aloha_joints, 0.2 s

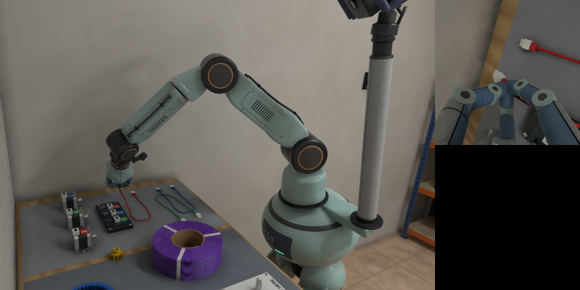R joints 22 36 90 -51 47 -62, 462 -367 63, -9 -63 -77, 18 75 -64, 0, tips 0 -7 145, 5 1 147, -5 1 147. Torso joints 202. Base. Camera 727 717 552, -50 -82 -29, -86 51 6
[0.386, 0.635, 1.571, -0.893, 0.816, -1.076, 0.00, 0.000, -0.007, 0.145, 0.005, 0.001, 0.147, -0.005, 0.001, 0.147, 0.202, 0.000, 0.000, 0.000]

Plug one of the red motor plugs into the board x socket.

[0.438, 0.583, 1.550, -0.654, 0.779, -1.171, 0.40, 0.000, 0.026, 0.119, -0.036, -0.020, 0.099, 0.036, -0.021, 0.100, 0.202, 0.000, 0.000, 0.000]
